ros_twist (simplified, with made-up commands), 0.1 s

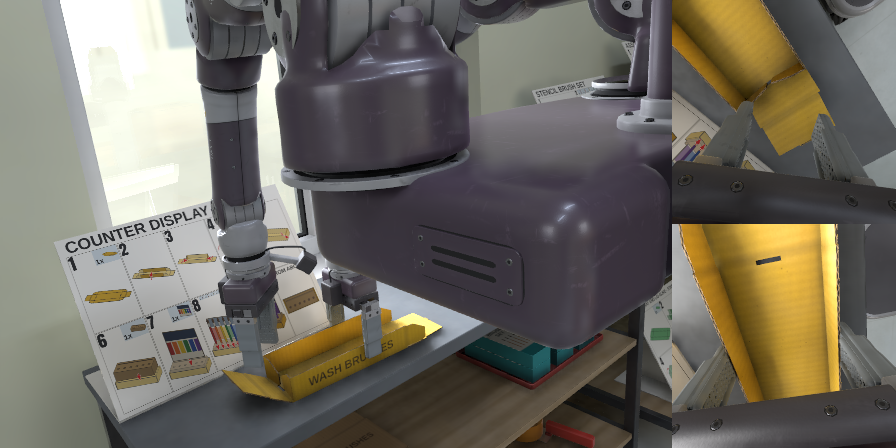R 475 -65 35, 1 0 -100, -100 4 -1, 94. L 478 108 88, 0 0 -100, -66 75 0, 60. Base. Camera -239 431 502, 79 -54 -29, -59 -80 -11

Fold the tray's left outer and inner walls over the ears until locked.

right_twist: {linear: {x: 0.000, y: 0.000, z: 0.000}, angular: {x: 0.00, y: 0.00, z: 0.00}}
right_gripper: {position: 0.094}
left_twist: {linear: {x: -0.007, y: -0.008, z: 0.001}, angular: {x: 0.00, y: 0.00, z: -1.35}}
left_gripper: {position: 0.060}
cmd_vel: {linear: {x: 0.000, y: 0.000}, angular: {z: 0.00}}
